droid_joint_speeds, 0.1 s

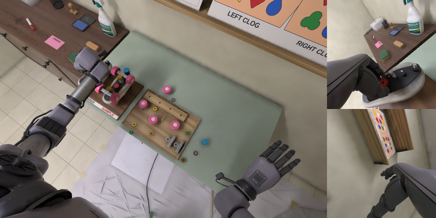R joints -26 0 136 123 21 -151, 445 -255 299, 75 -49 -44, 57 16 80, 96, tips 15 -12 123, 26 105 124, 5 106 125, -16 106 122, -40 102 103. L joints 5 36 82 0 -83 83, 422 622 140, 0 0 -100, -9 -100 0, 21, tips 16 -23 124, 22 -60 126, 5 -59 126, -11 -40 66, -27 -38 60. Torso joints 602. Base. Head 33 69. Camera 207 30 869, 30 20 -93, 54 -84 0

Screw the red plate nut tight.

[0.01, -0.01, 0.00, 0.00, 0.00, -0.01, 0.00, 0.000, 0.000, 0.000, 0.000, 0.000, 0.000, 0.000, 0.000, 0.000, 0.000, 0.000, 0.000, 0.000, 0.000, 0.000, -0.64, 0.54, 0.41, 0.77, 1.10, -1.12, 0.96, 0.011, -0.055, -0.011, -0.010, 0.026, -0.004, 0.000, 0.024, 0.000, 0.000, 0.000, -0.010, 0.000, 0.000, 0.000, 0.000, 0.000, 0.000, 0.00, 0.00, 0.00]
